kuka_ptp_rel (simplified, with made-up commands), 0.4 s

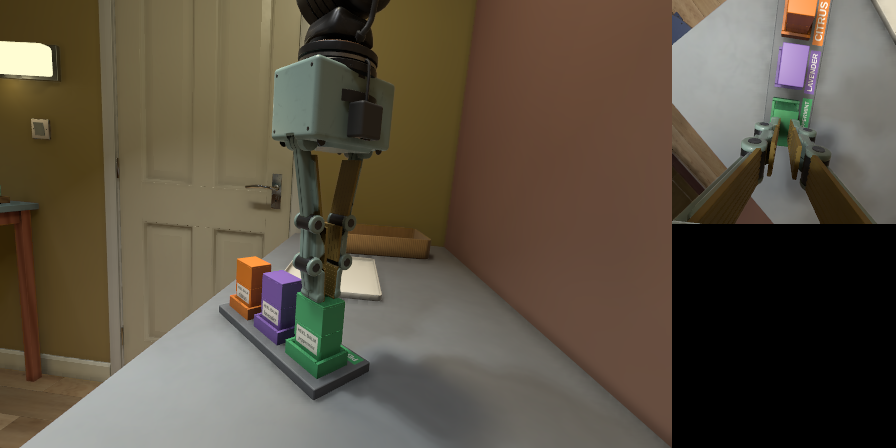R joints 9 34 116 0 30 -97, 697 -105 123, 0 0 -100, 100 -3 0, 13. Torso joints 143. Base. Camera 441 -385 252, 69 71 -15, 72 -69 8

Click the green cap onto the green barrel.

PTP_REL {A1 0.02, A2 -1.01, A3 -0.27, A4 -0.12, A5 1.28, A6 0.09}
GRIP(46.4)
